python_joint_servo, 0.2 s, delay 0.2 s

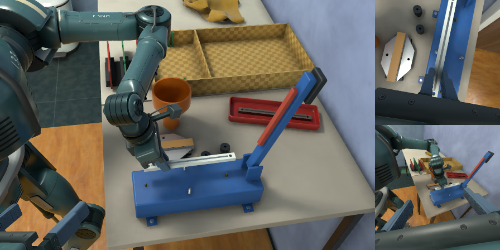R joints 18 60 31 126 -48 88 -46, 301 -243 359, 20 90 -39, 93 -5 37, 110. L joints 87 21 -89 116 -113 99 109, 420 49 119, 36 12 -92, 30 -95 -1, 16. Torso joints 430. Base. Camera 517 -490 847, -6 67 -74, 99 13 4
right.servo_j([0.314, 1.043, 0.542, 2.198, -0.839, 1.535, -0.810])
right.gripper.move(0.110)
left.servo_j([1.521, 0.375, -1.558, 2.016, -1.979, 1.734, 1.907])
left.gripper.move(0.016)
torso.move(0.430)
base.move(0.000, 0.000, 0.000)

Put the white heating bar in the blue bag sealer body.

right.servo_j([0.313, 1.042, 0.543, 2.198, -0.839, 1.535, -0.810])
left.servo_j([1.484, 0.302, -1.591, 1.971, -2.025, 1.718, 1.944])
left.gripper.move(0.010)
